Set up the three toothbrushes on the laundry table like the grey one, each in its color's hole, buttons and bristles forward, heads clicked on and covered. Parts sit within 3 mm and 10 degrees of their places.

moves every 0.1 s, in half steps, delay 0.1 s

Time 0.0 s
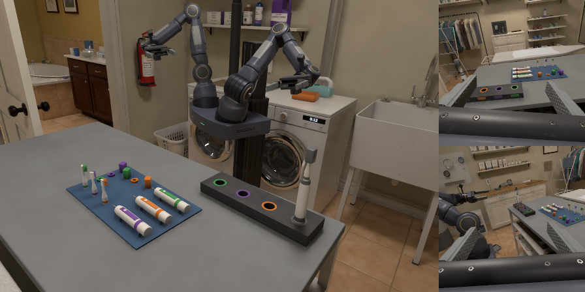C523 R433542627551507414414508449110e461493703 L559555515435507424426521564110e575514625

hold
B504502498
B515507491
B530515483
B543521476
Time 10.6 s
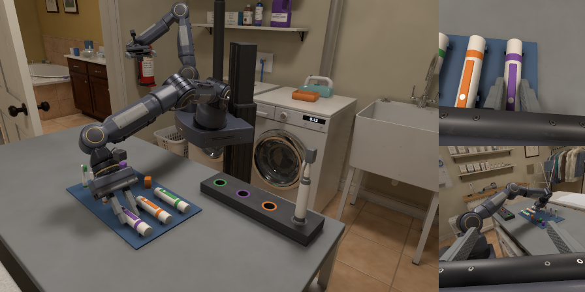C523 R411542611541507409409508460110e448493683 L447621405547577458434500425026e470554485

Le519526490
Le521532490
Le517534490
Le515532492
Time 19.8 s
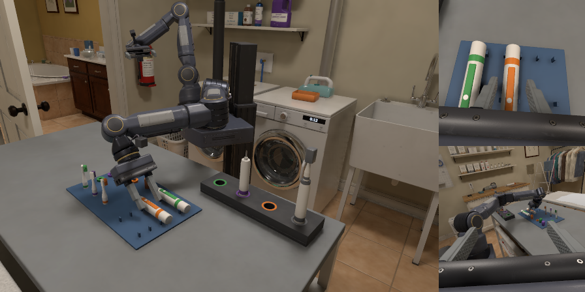C523 R411542611541507409409508460110e448493683 L457618416548577458433501425045e498568478

L502512504
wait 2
L500498502500500500460
L500498502500500500460
L500498502500500500460
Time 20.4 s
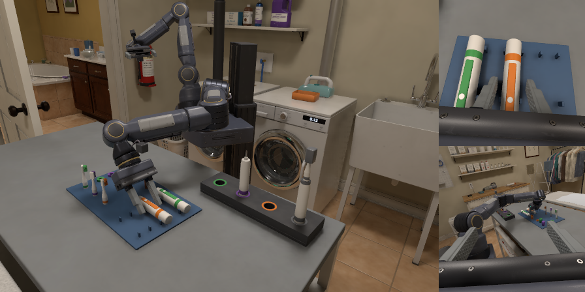C523 R411542611541507409409508460110e448493683 L457621417548577458433500425045e498570478

hold
L502496502500500500464
hold
hold
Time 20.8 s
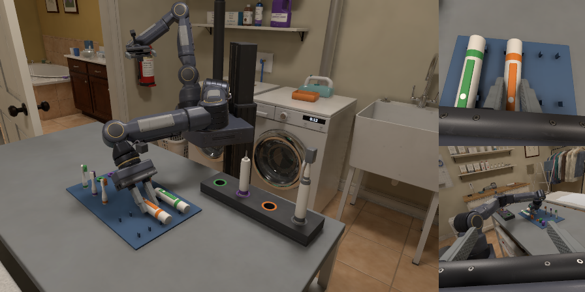C523 R411542611541507409409508460110e448493683 L457621417548577458433500425026e498570478

hold
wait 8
L502474504
L506448503498498504500
L526426503492492517500
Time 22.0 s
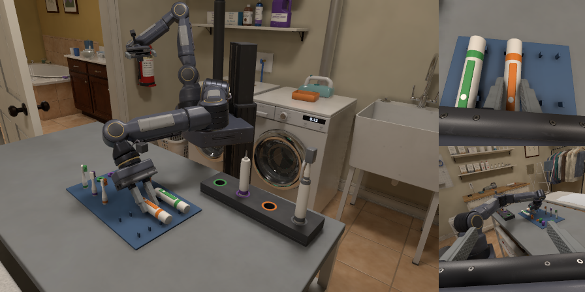C523 R411542611541507409409508460110e448493683 L457620417548577458433500425026e499569478

L550420501483484530500e583466509
L574420500475476545500
L585426501473470553500
L591432503476468559500
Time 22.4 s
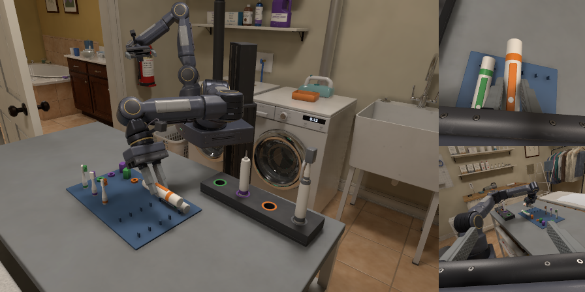C523 R411542611541507409409508460110e448493683 L466605417537581454443480420026e514562480

L595436502478468561500e630504551
L597442502482468560500e623522558
L599444504486468560500
L601442504490468561500
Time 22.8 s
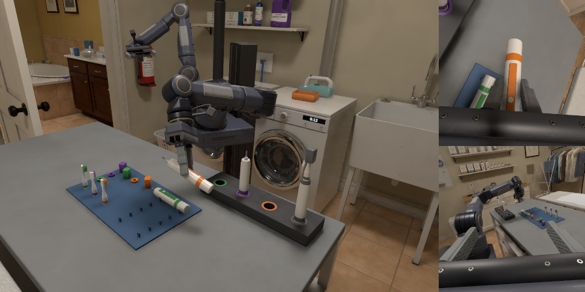C523 R411542611541507409409508460110e448493683 L485592417513583446477450417026e540562490

L599446504494470563500
L601452504496470563500
L607456503501468564500
L605468505504470562500
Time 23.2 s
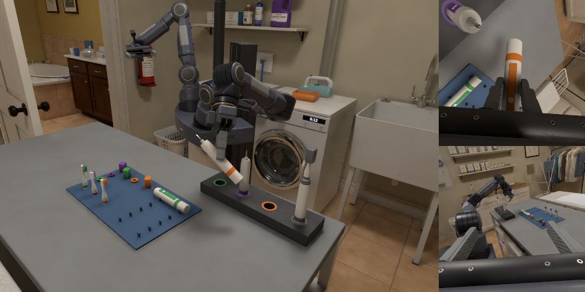C523 R411542611541507409409508460110e448493683 L505581417488581443520445419026e558569503

L607482505509472563500e535558547
L603510505513474563500
L599534506517474563500
L573554504518478556500
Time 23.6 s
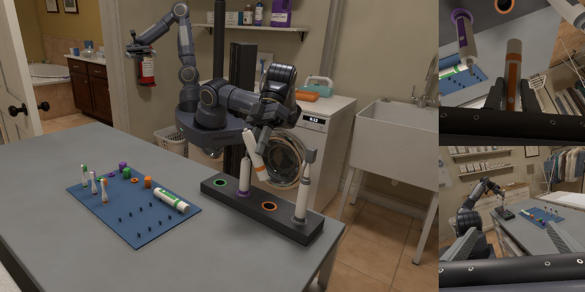C523 R411542611541507409409508460110e448493683 L527578418465574442557468424026e566580513

L551566505517482550500
R498500502 L526562503511488533500e507540527
L514548503506494516500e508520523
L506526503
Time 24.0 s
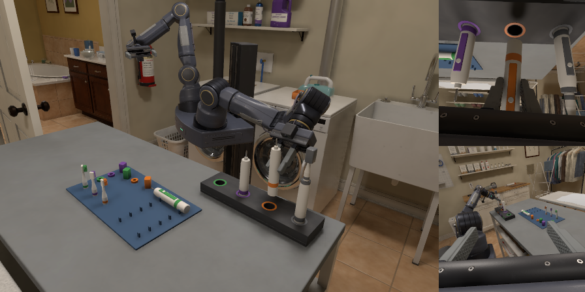C523 R411542611541507409409508460110e448493683 L539591418448565444572498431026e567592519

hold
hold
hold
hold
hold
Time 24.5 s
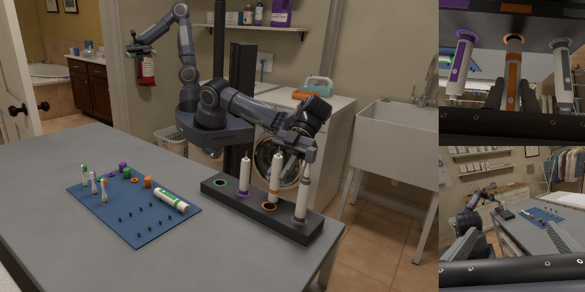C523 R411542611541507409409508460110e448493683 L540594419447564445573500431026e568593520

L496496502
hold
L498498502
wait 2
L494500497
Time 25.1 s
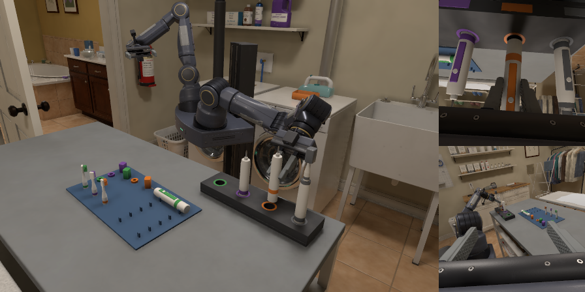C523 R411542611541507409409508460110e448493683 L540594419447564445573500431026e568593520

L489502491
L489504491
L493504495
L496508498
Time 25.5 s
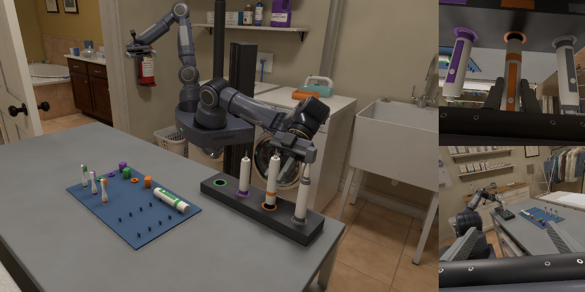C523 R411542611541507409409508460110e448493683 L538595417447564445573500431026e567593519

L498512500
L498520502
L500526502
L500530502
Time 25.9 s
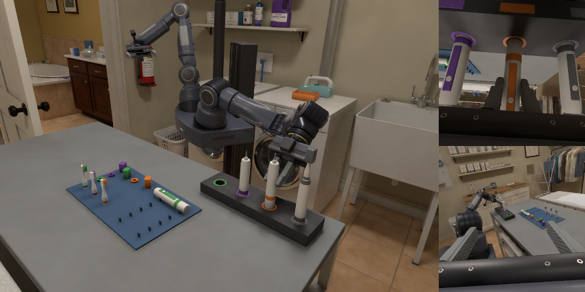C523 R411542611541507409409508460110e448493683 L537599417447564445573500431026e567595519

L500526502
L498514502
hold
hold
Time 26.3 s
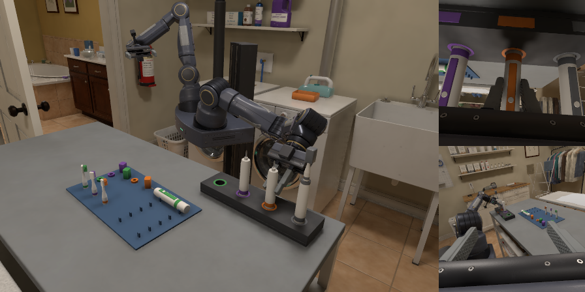C523 R411542611541507409409508460110e448493683 L537604416447564444573500431026e566598520

hold
L500498502500500500516
hold
hold
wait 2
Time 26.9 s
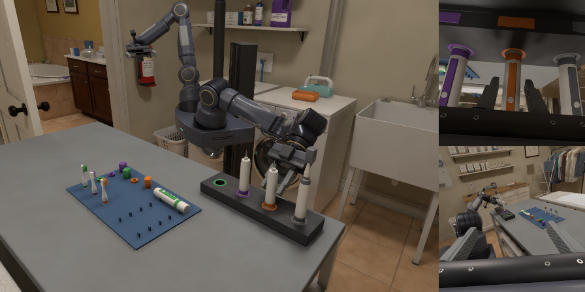C523 R411542611541507409409508460110e448493683 L538604416447564445573500431042e566598520

hold
hold
hold
hold
L512484515500500500503
